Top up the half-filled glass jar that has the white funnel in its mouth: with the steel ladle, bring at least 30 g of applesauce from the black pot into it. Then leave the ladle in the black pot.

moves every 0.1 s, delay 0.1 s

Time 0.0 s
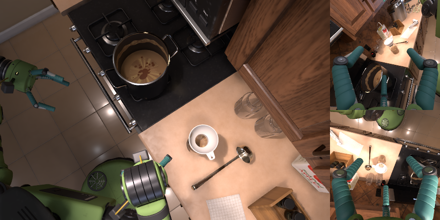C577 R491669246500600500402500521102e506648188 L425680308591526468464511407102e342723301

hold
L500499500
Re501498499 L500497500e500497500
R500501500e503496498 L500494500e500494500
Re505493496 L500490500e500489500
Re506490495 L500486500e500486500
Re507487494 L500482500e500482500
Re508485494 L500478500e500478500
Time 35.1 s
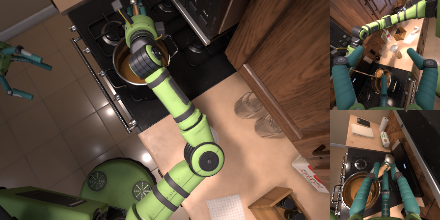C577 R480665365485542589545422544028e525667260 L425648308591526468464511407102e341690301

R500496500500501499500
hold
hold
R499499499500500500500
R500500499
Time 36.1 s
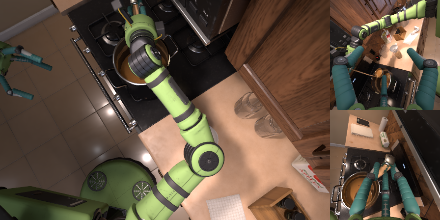C577 R480664365486542590545422544028e524667260 L425648308591526468464511407102e341690301

hold
hold
hold
hold
hold
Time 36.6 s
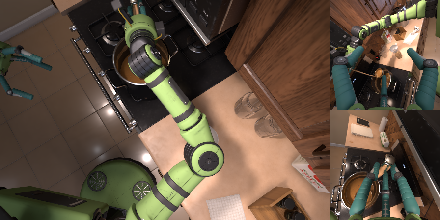C577 R480664365486542590545422544028e524667260 L425648308591526468464511407102e341690301

hold
R499499500
hold
hold
hold
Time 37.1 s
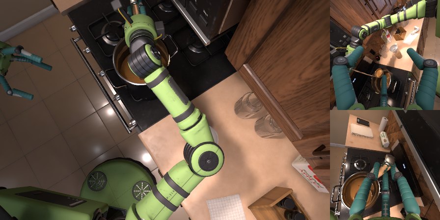C577 R480664365486542590545422544028e524667260 L425648308591526468464511407102e341690301

hold
hold
hold
hold
hold
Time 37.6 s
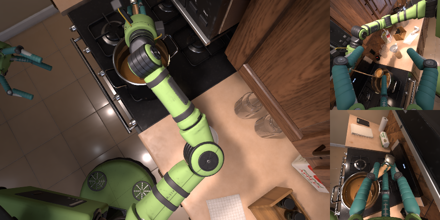C577 R480664365486542590545422544028e524667260 L425648308591526468464511407102e341690301

hold
hold
hold
hold
hold
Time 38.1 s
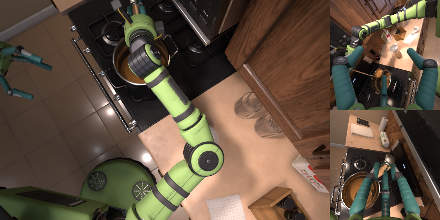C577 R480664365486542590545422544028e524667260 L425648308591526468464511407102e341690301

hold
hold
hold
hold
hold
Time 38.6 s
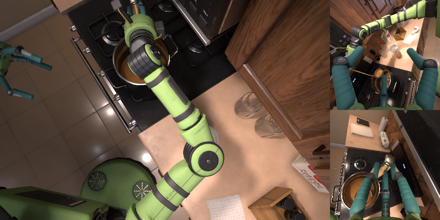C577 R480664365486542590545422544028e524667260 L425648308591526468464511407102e341690301

hold
hold
hold
hold
hold
